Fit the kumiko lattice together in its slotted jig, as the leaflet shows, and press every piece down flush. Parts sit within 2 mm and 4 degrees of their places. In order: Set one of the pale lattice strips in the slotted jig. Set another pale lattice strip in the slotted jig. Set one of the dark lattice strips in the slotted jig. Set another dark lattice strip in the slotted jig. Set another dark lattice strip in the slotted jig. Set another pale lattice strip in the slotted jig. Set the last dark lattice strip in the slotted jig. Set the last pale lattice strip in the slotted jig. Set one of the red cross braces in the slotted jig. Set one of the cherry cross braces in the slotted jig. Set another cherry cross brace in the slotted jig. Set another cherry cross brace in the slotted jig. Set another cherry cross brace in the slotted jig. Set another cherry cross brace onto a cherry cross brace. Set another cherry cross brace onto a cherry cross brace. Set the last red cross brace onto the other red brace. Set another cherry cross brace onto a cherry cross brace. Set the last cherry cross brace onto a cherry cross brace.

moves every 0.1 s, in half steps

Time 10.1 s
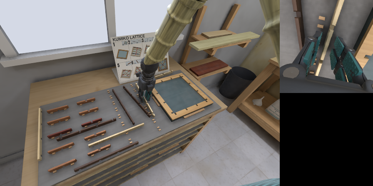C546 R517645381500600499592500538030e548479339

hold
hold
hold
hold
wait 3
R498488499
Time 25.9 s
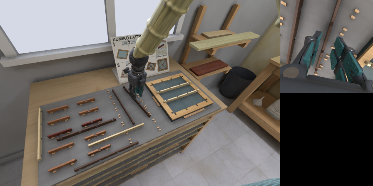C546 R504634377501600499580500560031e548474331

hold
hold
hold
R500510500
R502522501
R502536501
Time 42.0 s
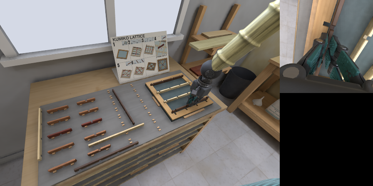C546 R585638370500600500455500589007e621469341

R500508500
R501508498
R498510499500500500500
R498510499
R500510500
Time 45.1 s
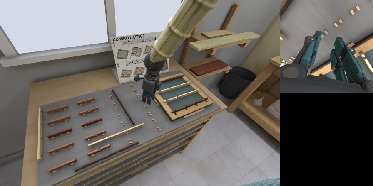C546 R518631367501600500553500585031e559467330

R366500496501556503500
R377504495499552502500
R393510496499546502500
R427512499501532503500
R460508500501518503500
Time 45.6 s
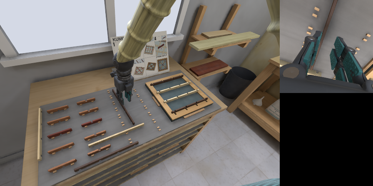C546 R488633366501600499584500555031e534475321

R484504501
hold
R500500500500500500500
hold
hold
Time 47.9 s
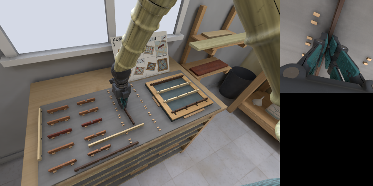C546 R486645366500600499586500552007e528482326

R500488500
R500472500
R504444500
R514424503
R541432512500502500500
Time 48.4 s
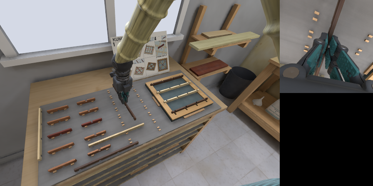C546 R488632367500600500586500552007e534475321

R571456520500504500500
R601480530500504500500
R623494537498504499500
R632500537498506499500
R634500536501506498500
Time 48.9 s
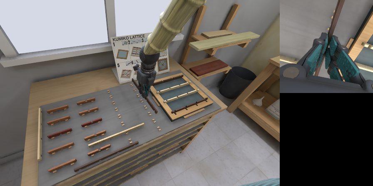C546 R515628375499600499588501548007e554467327

R630502536501506498500
R623504535
R602516529499504497500
R573526519
R537524512501502498500
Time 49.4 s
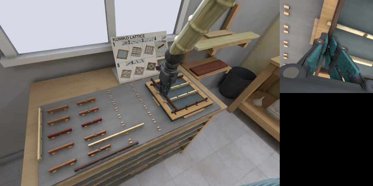C546 R545632383500600498589501545007e571467336

R512514504
R502506501
hold
R500500500
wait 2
R500502500
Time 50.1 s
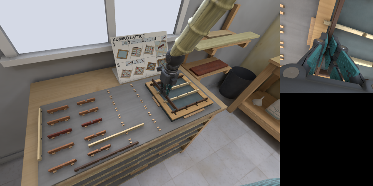C546 R546634383500600499590500544007e571468337

R500508500
R500510500
R498510499
R498510499
R500510500
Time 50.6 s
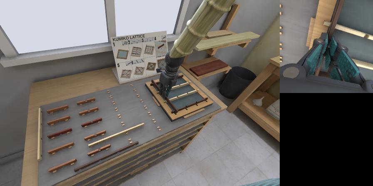C546 R546636383500600499590500544007e570470339

R500510500
R500510500
R498508499
R498508499
R501510498
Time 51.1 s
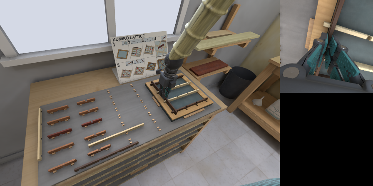C546 R545639383500600499590500544007e569472341

R500510500
R500510500
R500510500
R498508499
R498510499
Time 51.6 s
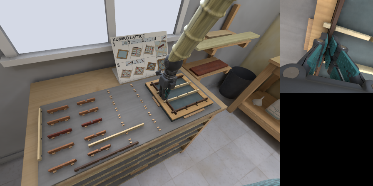C546 R546641383500600499590500544007e569473342

R500500500
hold
hold
hold
hold
hold
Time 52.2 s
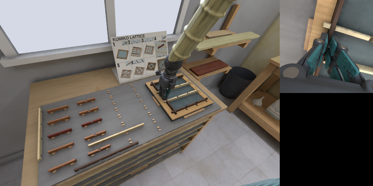C546 R546641384500600499590500544007e569473342

R498500499500500500511
hold
hold
hold
hold
R501492498
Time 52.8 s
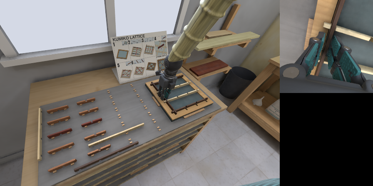C546 R545641383500600499590500544019e569473342

R501480498
R493464492500504500500
R485454486500510500500
R487464487500510500500e509476473
Re525492499
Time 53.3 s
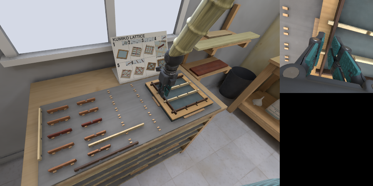C546 R543632381500600499592500540019e570467335

R500500500e535502515
Re538504519
Re538504517
Re538506517
Re538506517
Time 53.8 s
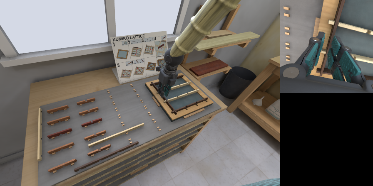C546 R543632381500600499592500539019e580468340

Re539508520
Re542508519
Re542510519
Re544512520
Re546514521
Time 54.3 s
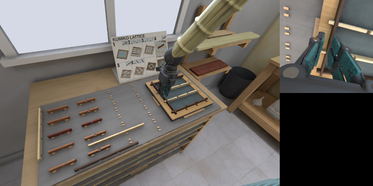C546 R543632381500600499592500540019e591470345

Re547516521
Re549518522
Re551522523
R499500497e553524524
Re555528523
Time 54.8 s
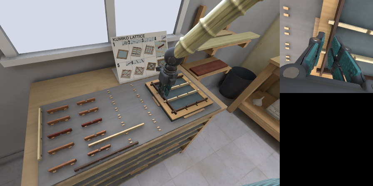C546 R543632381500600499592500540019e604476351

Re557532524
Re559536525
R492500494500506500512e541528521
R464498464500526500500e475496501
R435496434500548500500e405464475
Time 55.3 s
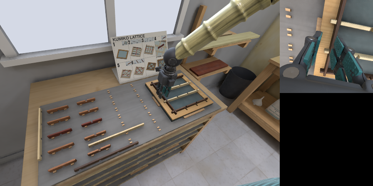C546 R541632378500600499595501532031e613481355

R411496413501562498500e361448455
R403496403501568498500e346450441
R403496403500570500500e347456430
R409498405499570502500e355464423
R409500405499570502500e365474417
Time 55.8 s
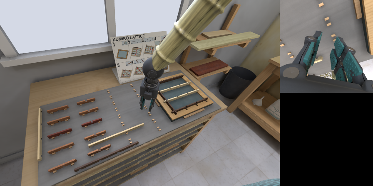C546 R517632353501600500595499470031e572469338

R405498403499570502500e376482413
R403498403499570502500e386488410
R406498406499570502500e400494414
R416504418499562502500e415504429
R429510431499552502500e431508441
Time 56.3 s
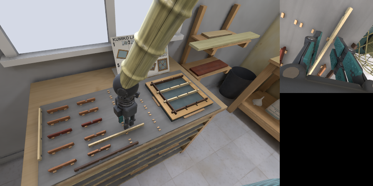C546 R492632328501600500559500419031e541466314

R453510454499534502500
R476506477499518502500
R492502494
hold
hold
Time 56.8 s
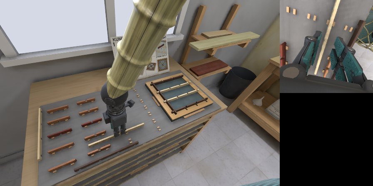C546 R486634322501600500544500410031e534467307

hold
R500510500
R500522500
R498534499
R498538499
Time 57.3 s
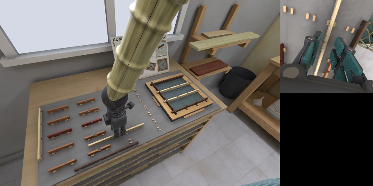C546 R486639322501600500544499410031e530470308

R501534498
R500526500
R500516500
R500508500
hold
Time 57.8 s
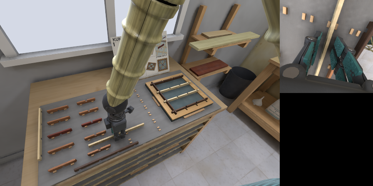C546 R486645322501600500544499410031e525474310

R500500500
R500500500500500500470
hold
hold
hold
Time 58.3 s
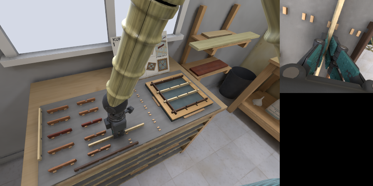C546 R486645322501600500544499410007e525474310

hold
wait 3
R501490498
R501478498
R502452501500498500500e539468497
R506432505500496500500e559456498
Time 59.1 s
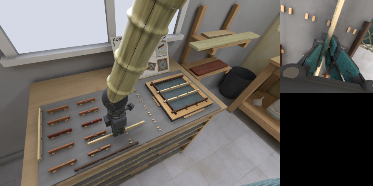C546 R486638322500600500545500411007e529471309

R521432517500488500500e572456509
R539446533500478500500
R561470557498466499500
R580490573498456499500
R590500580501450498500e593502578
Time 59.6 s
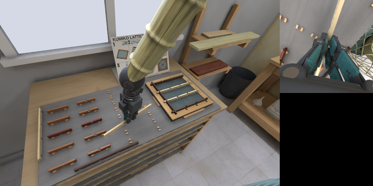C546 R499628333500600499566499425007e551463319

R593500582503446499500e599506574
R593500582501446498500e606510571
R592500584501446498500e612516567
R592500584501446498500e621520563
R594500585503448499500e627526559
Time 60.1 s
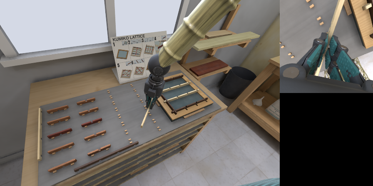C546 R523628356500600499594500466007e583467339

R594500585503448499500e631532552
R592500584501446498500e634538545
R592500584501446498500e636544537
R592500584503446499500e634548527
R590504579501448498500e623552521
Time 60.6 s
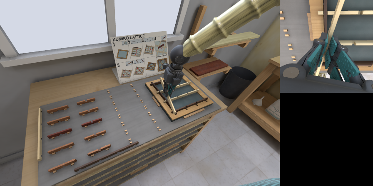C546 R551628381499600499598501521007e622479351

R582506572501454498500e606552515
R563516558501464498500e572544513
R542524541503474499500e538534514
R521520521504486497500e511518510
R505510507e497506505
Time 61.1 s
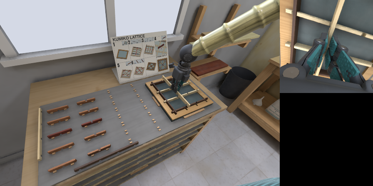C546 R564633393500600500589500545007e640490355

R498504499e495500502
R498500499500500500500e497500501
hold
hold
hold
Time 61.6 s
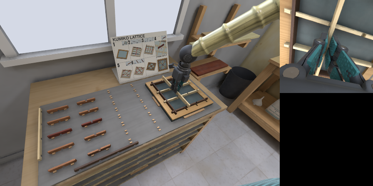C546 R564633393500600500589500545007e639490356

R497502496
R496508498499500502500
R498510499
R500510500
R501510498
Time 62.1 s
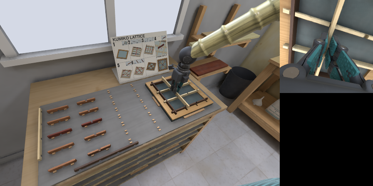C546 R563636393499600500589501545007e639491357

R498508499
R498508499
R500508500
R500510500
R498510499
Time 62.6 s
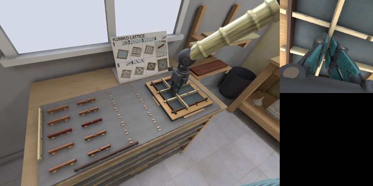C546 R563638393499600500590501545007e637492358

R499510497
R500510500
R500510500
R500508500
R498508499
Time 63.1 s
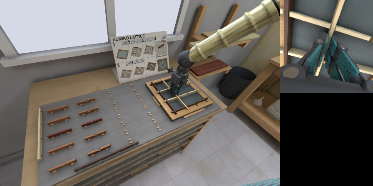C546 R563641393499600500590501545007e636493359

R498510499
R500500500
hold
hold
hold
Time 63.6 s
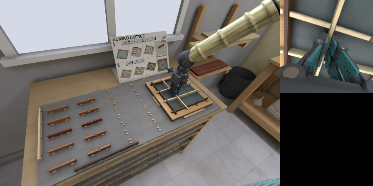C546 R563641393499600500590501545007e636493359

hold
hold
hold
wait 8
R500500500500500500511
hold
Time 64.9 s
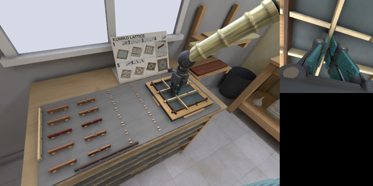C546 R563641393499600500590501545014e636493359

hold
hold
R498494499
R498484499
R495468493500498500500
